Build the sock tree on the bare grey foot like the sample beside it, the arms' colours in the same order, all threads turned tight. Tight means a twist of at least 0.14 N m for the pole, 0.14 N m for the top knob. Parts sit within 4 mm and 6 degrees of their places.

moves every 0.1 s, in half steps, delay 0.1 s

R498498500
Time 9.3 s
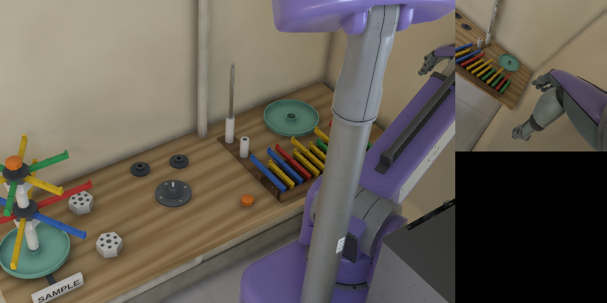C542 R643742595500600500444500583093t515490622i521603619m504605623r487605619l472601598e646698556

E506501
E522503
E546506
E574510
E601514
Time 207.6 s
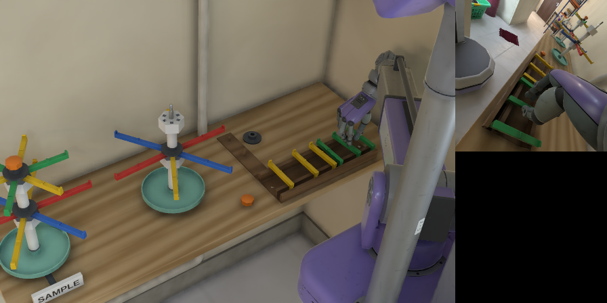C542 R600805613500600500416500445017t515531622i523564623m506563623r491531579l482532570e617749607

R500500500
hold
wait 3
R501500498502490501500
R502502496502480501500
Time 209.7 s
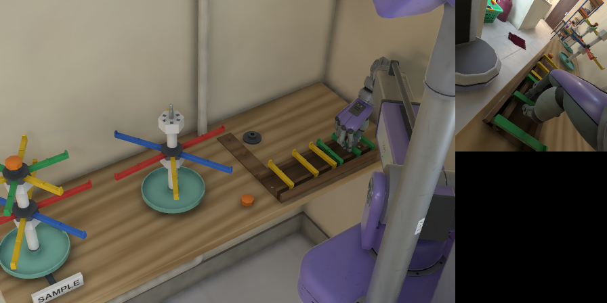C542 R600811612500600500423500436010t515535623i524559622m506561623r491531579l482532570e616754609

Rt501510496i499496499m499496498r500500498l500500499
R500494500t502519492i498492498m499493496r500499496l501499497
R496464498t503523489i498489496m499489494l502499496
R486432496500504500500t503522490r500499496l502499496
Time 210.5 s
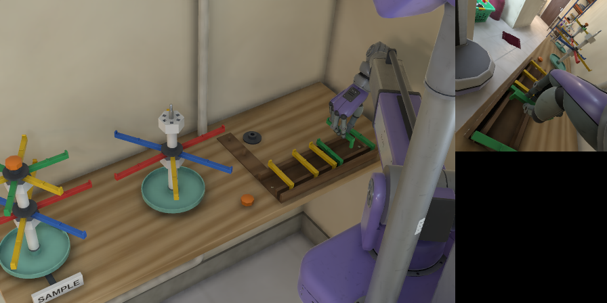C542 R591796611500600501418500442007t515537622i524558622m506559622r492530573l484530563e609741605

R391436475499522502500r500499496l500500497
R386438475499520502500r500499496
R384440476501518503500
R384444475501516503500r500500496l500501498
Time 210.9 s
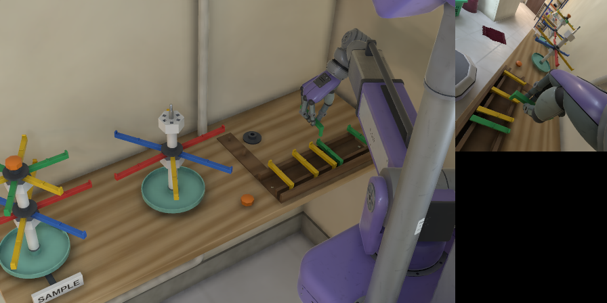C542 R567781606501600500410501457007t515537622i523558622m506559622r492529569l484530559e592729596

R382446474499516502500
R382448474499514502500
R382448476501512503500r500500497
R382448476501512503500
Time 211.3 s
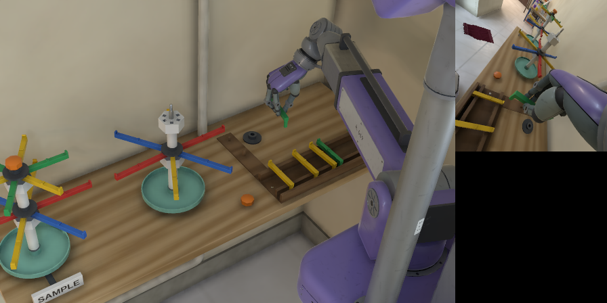C542 R543770600501600500406501467007t515537622i523558622m506559622r492528566l483531557e573719589

R382450476499512502500
R380450475499512502500
R382452476501510503500
R380450475501510503500
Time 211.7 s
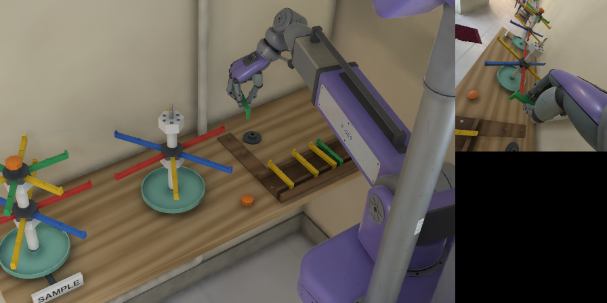C542 R518760595501600500403501475007t515537622i523558622m506559622r492528565l483531557e553710583

R382450474501510503500
R382450474501510503500
R384452475499510502500
R390458472499510502500
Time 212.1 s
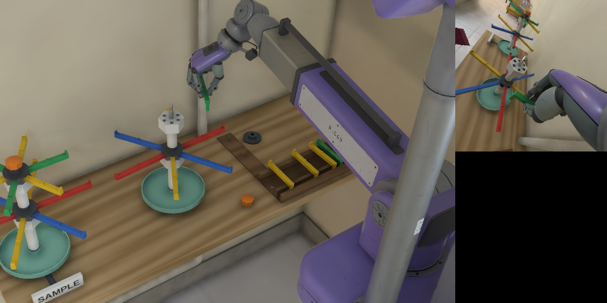C542 R493749590500600501402500482007t515537622i523558622m506559622r492528565l483531557e532702577

R418480468502508501500
R454502466502506501500
R481508478
hold
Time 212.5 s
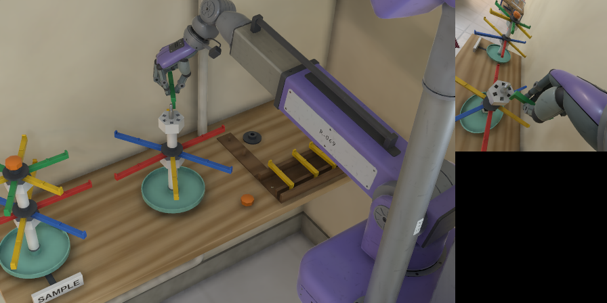C542 R475745583501600501401501488007t515537622i523558622m506559622r492528565l483531557e517698570

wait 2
R503498499
hold
R504498500
hold
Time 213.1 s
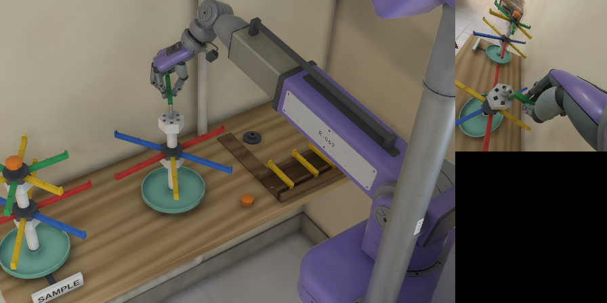C542 R474746582500600501401500488007t515537622i523558622m506559622r492528565l483531557e517698569

hold
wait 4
R506500501498502504500
R508502501497504507500
R506506501498504505500t501521491m500490496r500501498
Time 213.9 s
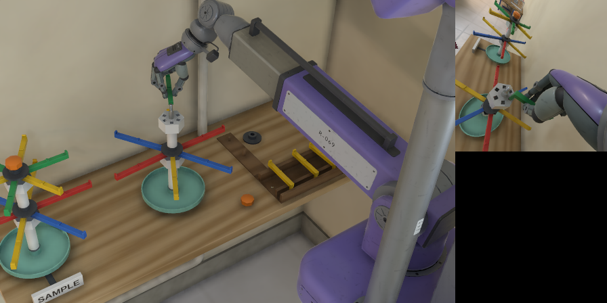C542 R474746582499600500401500489007t515537622i523558622m506559622r492528565l483531557e517699570

R500508500
R498510499
R500510500
R503506499
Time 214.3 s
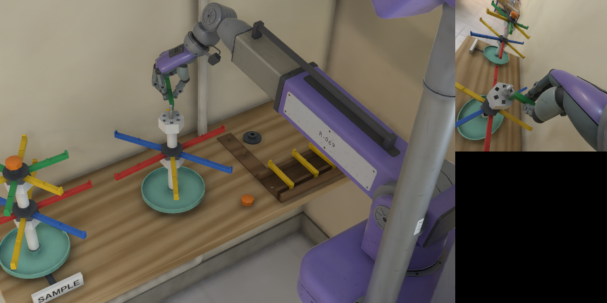C542 R474748583497600499401497490007t514537622i523558622m507559623r492529565l483531557e518701570

Rt503520491m498488494
hold
hold
R503486499
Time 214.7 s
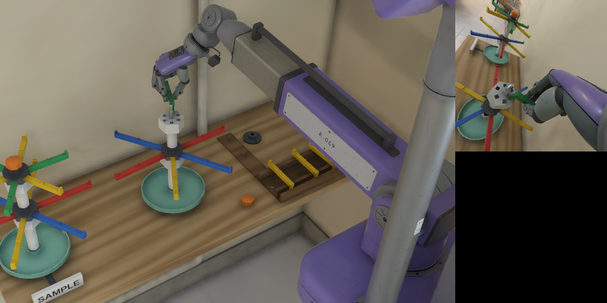C542 R474748583497600499401497490007t514537621i523558622m506560623r492529564l483531557e518702570

R504474500
R504480500
hold
R503496499
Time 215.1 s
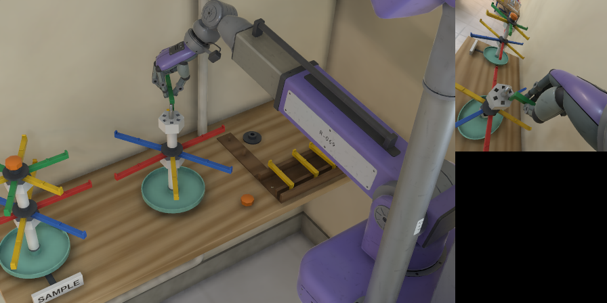C542 R475745583497600499401497490006t514537622i523558622m505559623r492529564l483531557e519699570

hold
hold
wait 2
R503502499503506503500
R502508496506512505500
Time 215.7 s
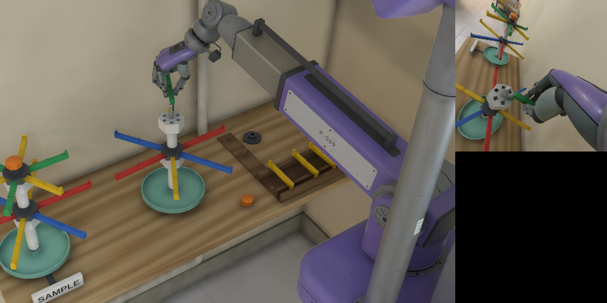C542 R475745583497600499401497490006t514537622i523558622m505559623r492529564l483531557e519699570

R501510498505510502500
R498508499
R499510502
R502510501
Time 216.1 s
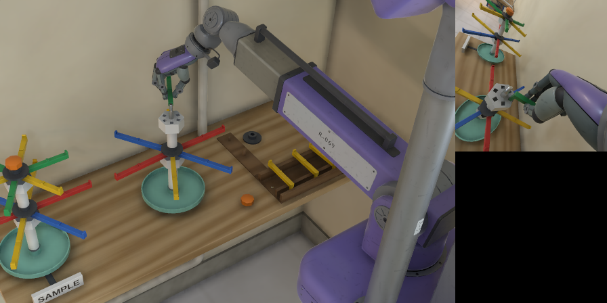C542 R474747583495600502400496496006t514537622i523558622m505559623r492529564l483531557e520701567

hold
R503500499
Rt504521491
hold
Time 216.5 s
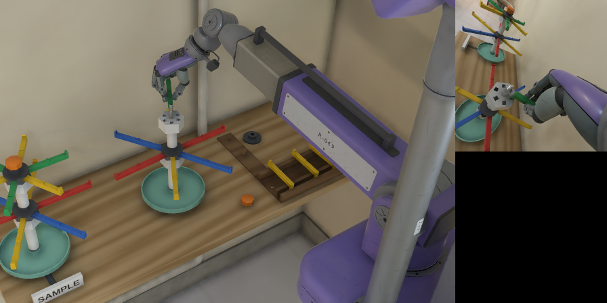C542 R474749583496600502400496496007t514537622i523558622m505559623r492529564l483531557e519702567

hold
R503504499502500501500
R503512499
R503516499502500501500
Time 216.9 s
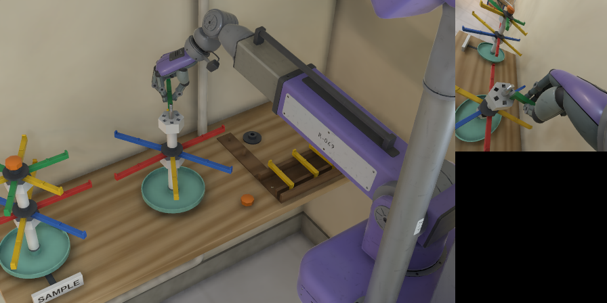C542 R474749583495600503400496496007t514537622i523558622m505559623r492529564l483531557e520703566

R503514499
R503508499
hold
hold
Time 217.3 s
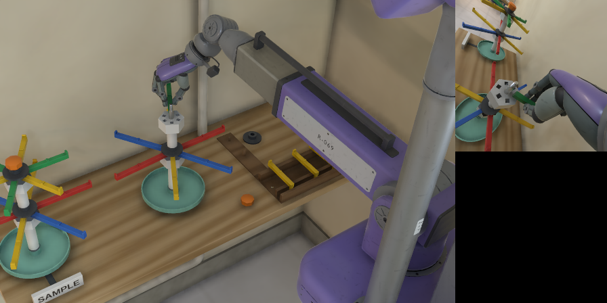C542 R474752582495600504400495496007t514537622i523558622m505559623r492529564l483531557e520705566

hold
Rt502511496i499494498m500494497r500500499
R502498501497500501500t499500500i500499500m500501500r500500501l500500501
Rt500499500i500501500r499500500l499500500
R503498499i500501500r500500499l500500499
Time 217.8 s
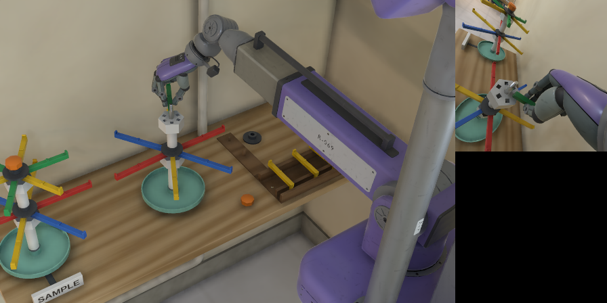C542 R474752583495600503400495496009t514535622i524559622m505560623r492529565l483531557e520706566

Rt500500499i500501500m500501500r500500499l501500500
R503496499t500499500i500502500l501500500
R503492499502500501500m500502500
R504486500
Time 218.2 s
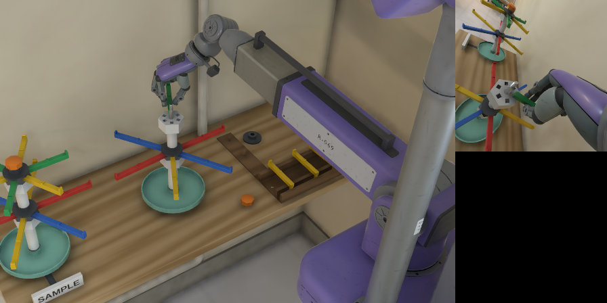C542 R474752582495600503400495496012t514534622i524560622m505562623r492529565l483531556e520705566

R516474498500498500500t501498500i500501500r500500503l500500502
R536468498498492499500i500502500r499501505l500500508
R571488499496484498500m501501500r499501505l500500506
R600518497497480497500i500501501l500501509
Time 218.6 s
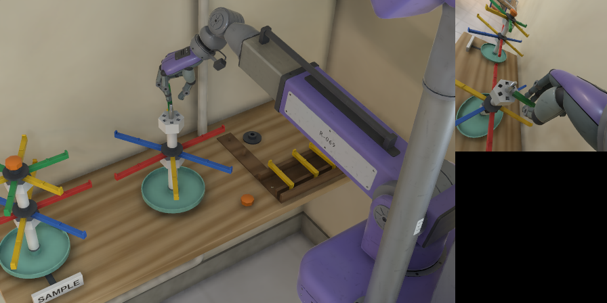C542 R479747582495600502400495492015t514532622i524562622m505563623r492529569l483531560e523702567

R612542495497478497500r500501503
R613554493499476497500r500501503l500501505
R609562492499478497500r500501503l500501504
R609564492499478497500r500501503
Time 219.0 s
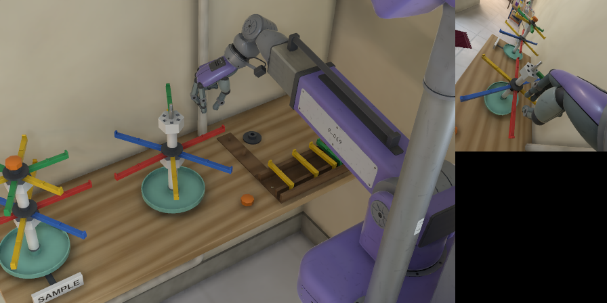C542 R501757581496600501403496476016t515532622i524563623m506564623r492531574l482531566e540708569

R609566492499478497500i500501500
R606566493500478496500r500500502l500501502
R602570493500478496500l500501502
R601572495502480496500
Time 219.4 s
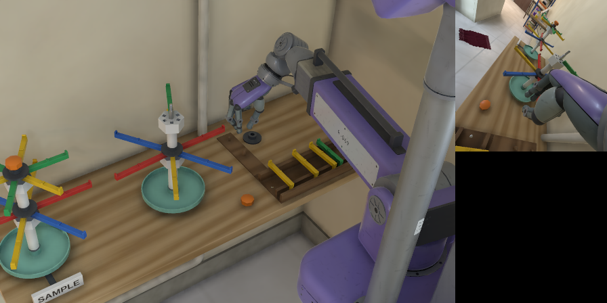C542 R524771580497600500408497462017t515532622i524564623m506564623r492532577l482532569e556719570

R596578495502480496500
R590584494500480496500
R576592497499482497500
R560598498499486497500
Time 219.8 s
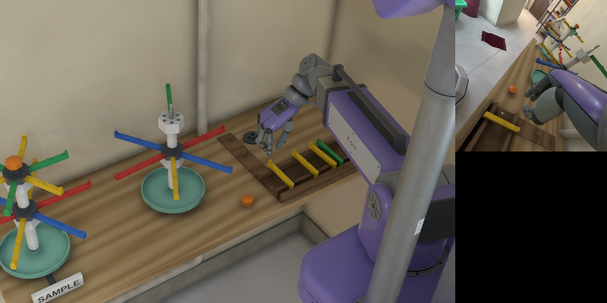C542 R543788578498600500414499449017t515532622i524564623m506564623r492532578l482533570e570732572

R538586499499490497500
R520564500
R509534500501498498500
hold
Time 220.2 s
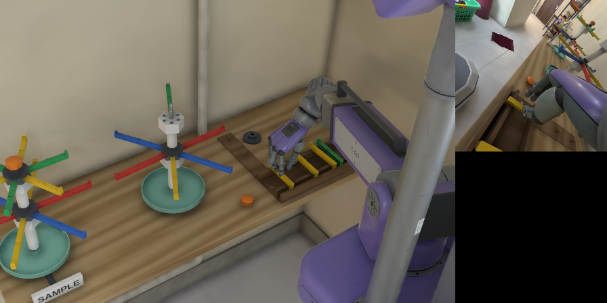C542 R550804578499600499417499444017t515532622i524564623m506564623r492532578l482533570e576747574

hold
hold
hold
hold
R500500500
hold
hold
R500498500
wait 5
R502508501
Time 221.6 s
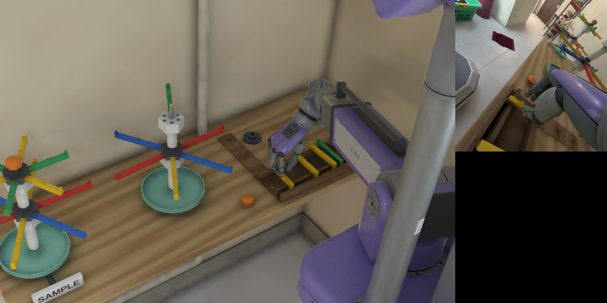C542 R550805578500600500417499444017t515532622i524564623m506564623r492532578l482533570e576748574

R504518502501502498500
R502524501
R500524500
R502518501
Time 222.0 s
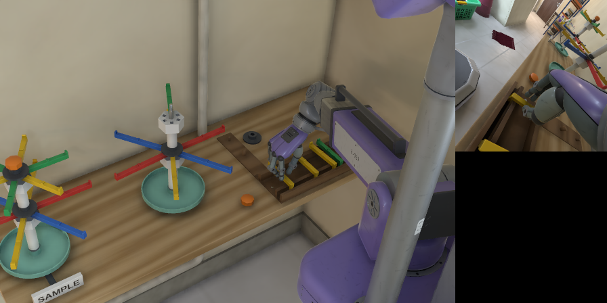C542 R550809579500600500417500444017t515532622i524564623m506564623r492532578l482533570e576750574

R502512501498500499500
R502506501
hold
hold
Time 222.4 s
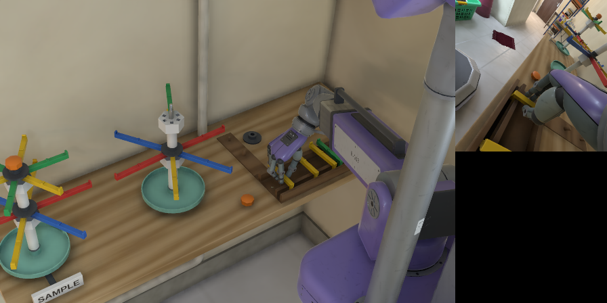C542 R550811579501600499417500444017t515532622i524564623m506564623r492532578l482533570e576753575

R501498498502500501500t500502500i500497499m500498500
Rt500505500i500494499m500495500
R501500498502500501500i500495499m500495500
Rt500504500i500498500m500495500
Rt501501500i500502501m500499500
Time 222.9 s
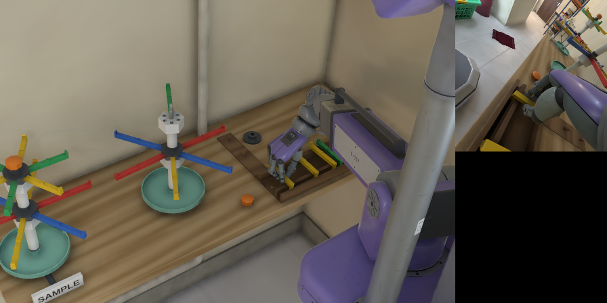C542 R550811579500600500417500444010t515535622i524560622m506560623r492532578l482533570e576753574

Rt501509497i499498500m500496498r500499498l501499500
R500494500t502517493i499493499m499492496r500499496l501499497
R498464499t503522490i498490497m499488494l502499496
R492430499500506500500r500499496
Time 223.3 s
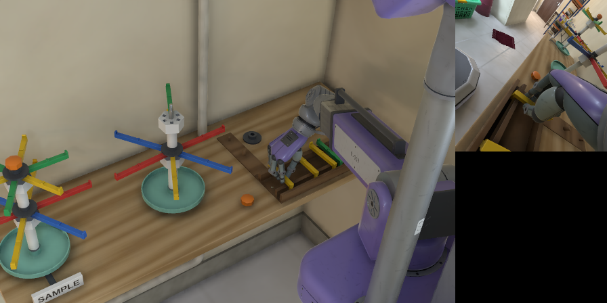C542 R550811579500600500417500444008t515537622i523560622m506559623r492531577l482532569e576753574

R465408500502520501500i498489497m500487495r500499496l502500496
R436400500502534501500r500499496l501499496
R420398502500548500500t502520491r500499496l501499496
R415400504500558500500t502521491m498488494r500499496l501499496
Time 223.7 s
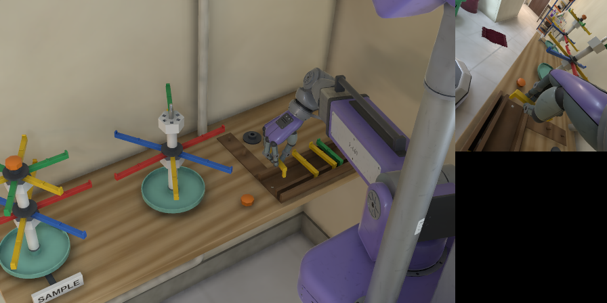C542 R543793579501600501410501456006t515537621i523559622m507558623r492530572l483531564e572738570

R412402506500564500500r500499496l501500497
R408402509499568502500i499491497r500499496l500500497
R408404509497572503500r500499496
R408404509498574504500
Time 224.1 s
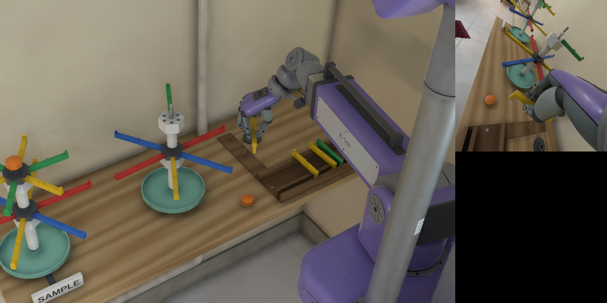C542 R525773580502600500400502498006t515537622i523559622m506558623r492529568l484530559e561721561

R405408506498574504500t502522490r500500497l500501499
R403410501501576503500
R400416493504576502500
R402430484504570500500r499501498
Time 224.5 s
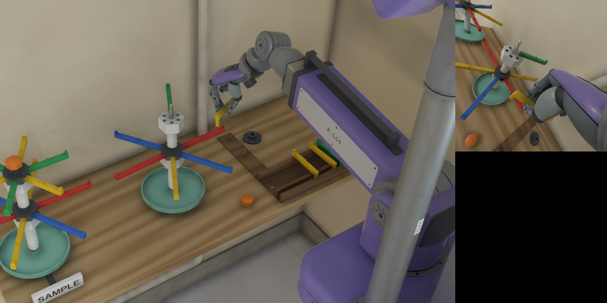C542 R505754582501600497413502550006t515537622i524558622m505558623r492528565l483531557e544706551

R415460479504552500500
R437490479504532502500
R467504485
R492502494502504501500
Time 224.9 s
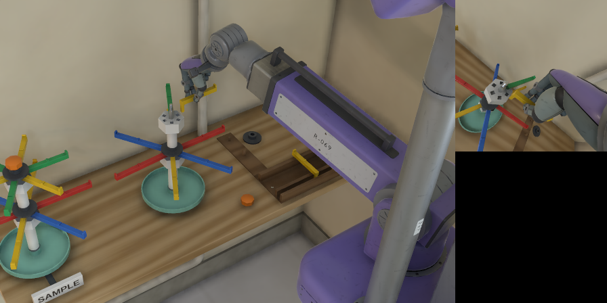C542 R487745578501600499439501579006t515537622i524558622m505558623r492529564l483531557e525699541

hold
R502498501
hold
hold
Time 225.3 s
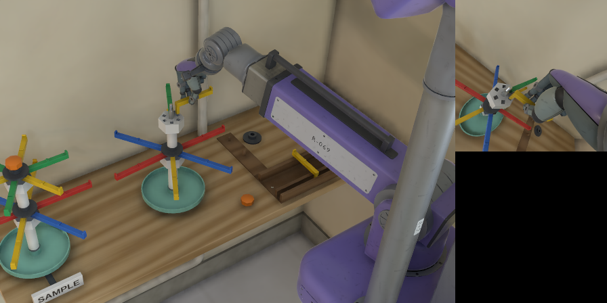C542 R486746577501600500440500580006t515537622i524558622m505558623r492529564l483531557e523699540

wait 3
R504498500
hold
R504498500
hold
hold
R504502502501496503500
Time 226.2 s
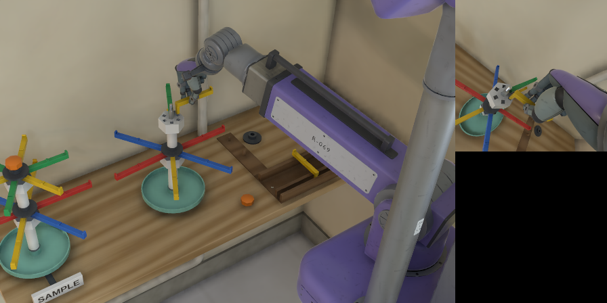C542 R486746577501600500440500580006t515537622i524558622m505558623r492529564l483531557e523699540

R504504500505492504500
R504508502
R501508503
R501510503500498500500t501522490r500500498
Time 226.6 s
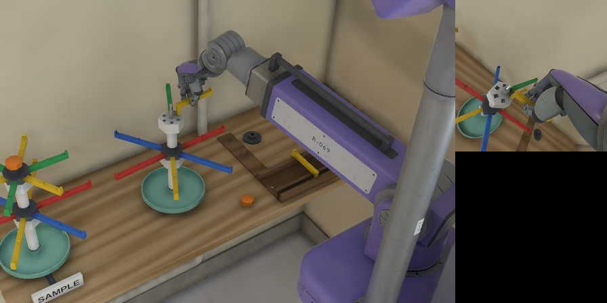C542 R486747578499600502437497578006t515537622i524558622m505558623r492529564l483531557e525701540

R502510501
hold
hold
hold
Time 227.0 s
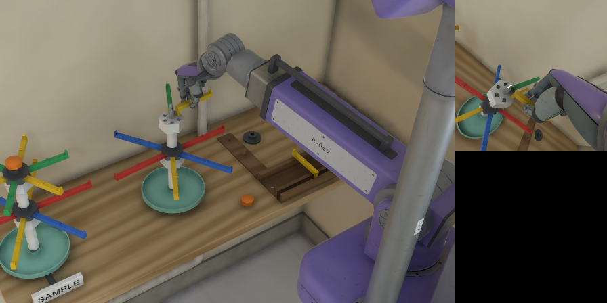C542 R486749578499600502437497577006t514537622i524558622m505558623r492529564l483531557e525703540

R504506502499500502500
R504514502
R503518499501500503500
R503514499501498503500
R498508505500484500500
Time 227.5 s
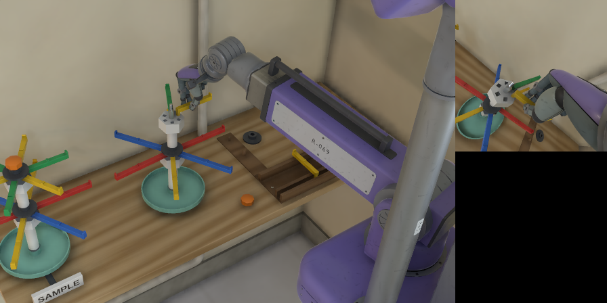C542 R486751578498600502437497577006t514537622i524558622m505558623r492529564l483531557e526705540

R492502512500466500500
R486498518500450500500
R481498518500440500500
R476498515500434500500
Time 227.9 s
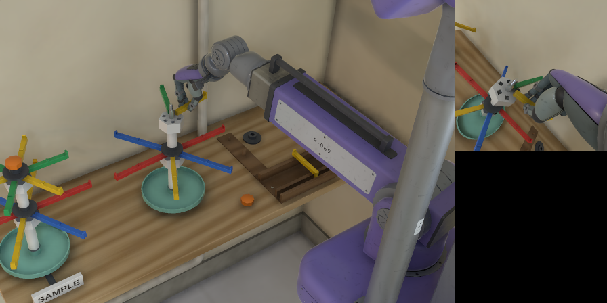C542 R484753580497600502422497562006t514537622i524558622m505558623r492529564l483531557e527706546

R472498514499430502500
R473498512499432502500
R473498507499434502500
R477498503500444500500
